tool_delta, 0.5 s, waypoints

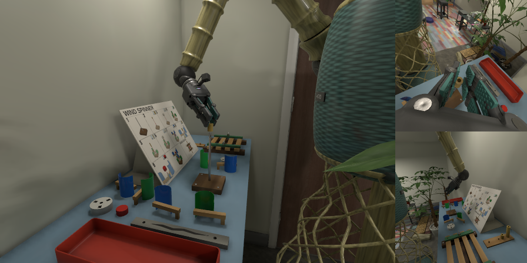R 40 102 615, 40 58 -71, -87 0 -49, 16. Base. Camera 344, 0 23 97, 100 0 0

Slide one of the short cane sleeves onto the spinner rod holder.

R491501506500500500484 B500500500
